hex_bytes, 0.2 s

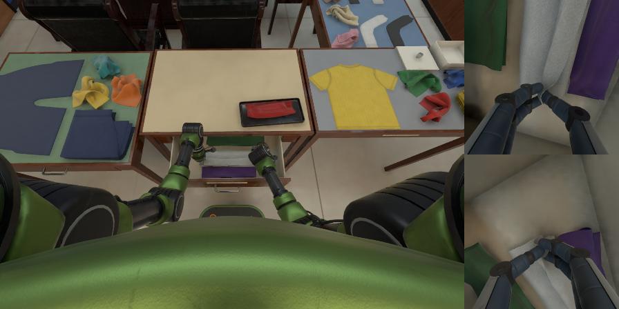R 139 960 342, 0 100 -1, -34 -1 -94, 0, tips 0 -4 143, 12 3 144, -12 8 146. L -162 952 353, 0 99 15, 9 15 -98, 0, tips 0 4 146, 12 -6 148, -12 -4 147. Base. Head 0 69. Camera 1638, 0 93 36, 100 0 0

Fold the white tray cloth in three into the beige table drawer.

7E47B78247E2827803FEC8008008008008008008008008008097968727ED7FF801FF6800800800800800800800800800800800800800800
